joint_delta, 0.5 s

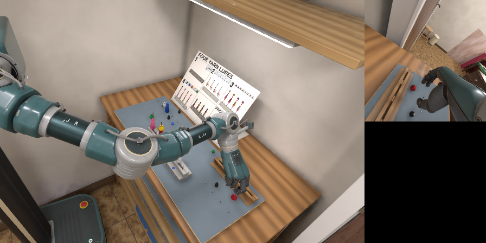R joints 68 37 -73 53 38 -91 104, 655 -407 90, 0 0 -100, 3 -100 0, 39, tips 15 20 125, 24 73 126, 6 74 125, -10 40 66, -21 39 60. Torso joints 737. Camera 239 -706 750, 39 65 -66, 89 -44 10

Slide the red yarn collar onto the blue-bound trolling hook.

R490429504328484577484501t500500500i500500500m500500500r500500499l500500500
